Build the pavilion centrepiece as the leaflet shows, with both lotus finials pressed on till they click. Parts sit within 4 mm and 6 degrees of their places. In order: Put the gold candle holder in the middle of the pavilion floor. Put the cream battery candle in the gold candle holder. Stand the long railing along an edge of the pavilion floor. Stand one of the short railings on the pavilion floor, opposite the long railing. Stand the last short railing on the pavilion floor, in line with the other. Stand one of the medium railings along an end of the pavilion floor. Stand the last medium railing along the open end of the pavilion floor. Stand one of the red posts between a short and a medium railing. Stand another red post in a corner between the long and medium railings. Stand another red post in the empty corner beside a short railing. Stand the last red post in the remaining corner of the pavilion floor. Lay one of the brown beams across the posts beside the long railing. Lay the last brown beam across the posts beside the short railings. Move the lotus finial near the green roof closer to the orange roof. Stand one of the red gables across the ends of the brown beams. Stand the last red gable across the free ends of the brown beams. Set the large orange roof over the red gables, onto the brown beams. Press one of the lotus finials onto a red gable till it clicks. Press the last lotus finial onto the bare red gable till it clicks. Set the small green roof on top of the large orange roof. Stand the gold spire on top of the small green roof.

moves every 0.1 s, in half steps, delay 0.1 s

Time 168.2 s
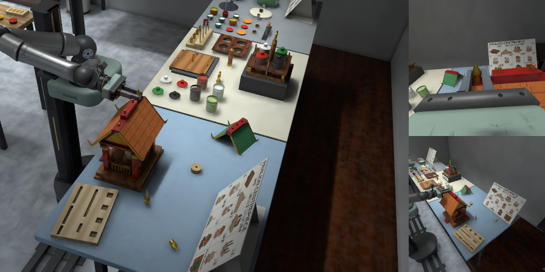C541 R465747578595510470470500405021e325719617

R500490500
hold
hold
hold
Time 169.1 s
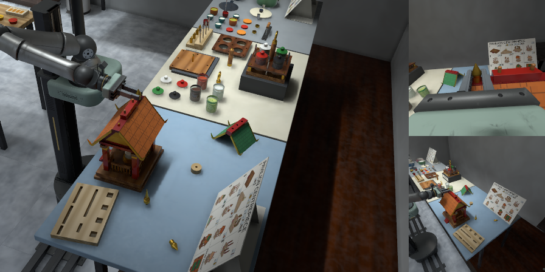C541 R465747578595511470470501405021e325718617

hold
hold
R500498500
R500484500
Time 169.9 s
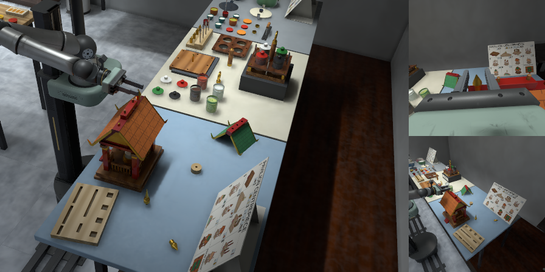C541 R465738578595511470470500405037e325714620

R500468500
R500484500
hold
hold
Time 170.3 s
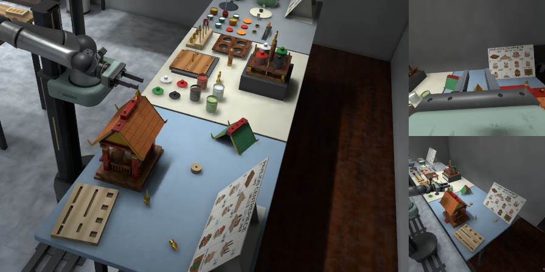C541 R465732578595511470470500405037e325711623

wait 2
B500499500
B500495500
B500488500
B501480500
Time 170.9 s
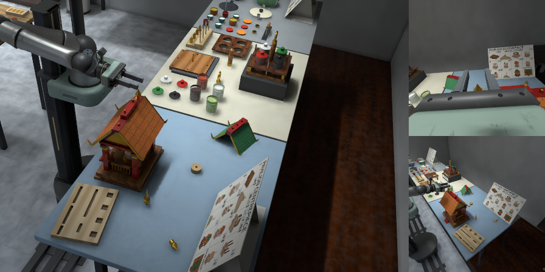C541 R465732577595511470470500405037e325711622

B501471500
B500464500
R497500497 B500457500
B501450501
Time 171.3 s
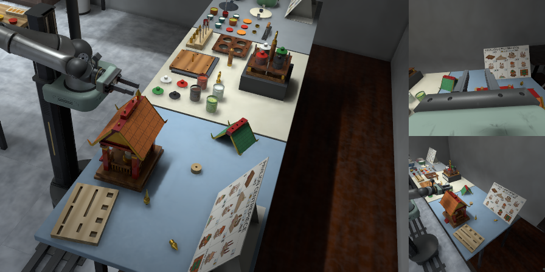C541 R461732566595511470470500405037e321711611

B501444501
B500440500
B500437500
B501434501
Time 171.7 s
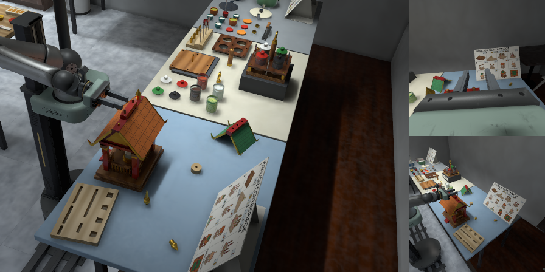C541 R454733543595511471470501405037e314711588

B501431501
B500430500
B500431500
B501432500
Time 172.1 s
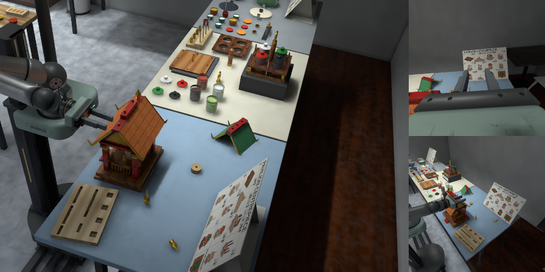C541 R445733515595511471470501404037e304711560

B501434501
B500437501
B500441500
B501446500
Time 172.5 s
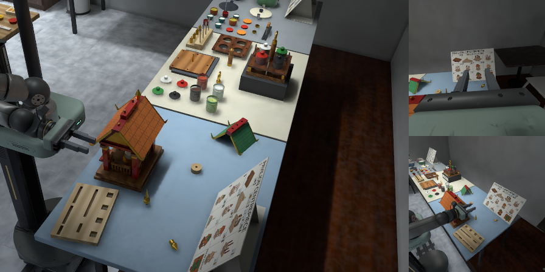C541 R436733487595511471471501404037e295711532

B501452500
B500459500
B500467500
B500474501
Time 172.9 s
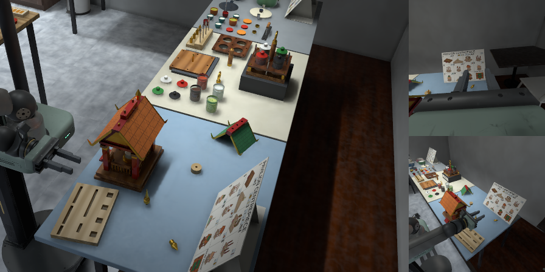C541 R429733466595511471471501404037e289711511

B500482500
B500490500
hold
hold
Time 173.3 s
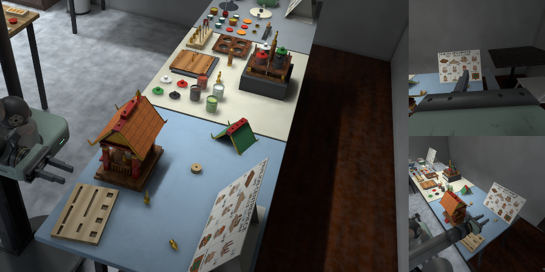C541 R427733458595511471471501404037e286711503

hold
hold
hold
R518518500504504508504
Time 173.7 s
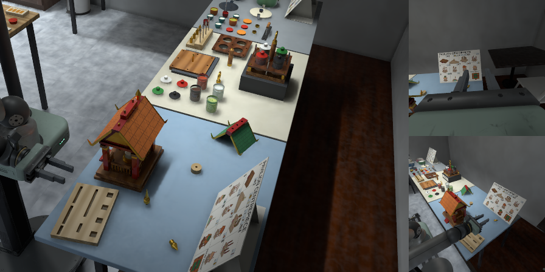C541 R427733459595511471471501404037e286711503

R538536498509508518500
R555550500512512523500
R559558498514516527500
R562562498514516530500
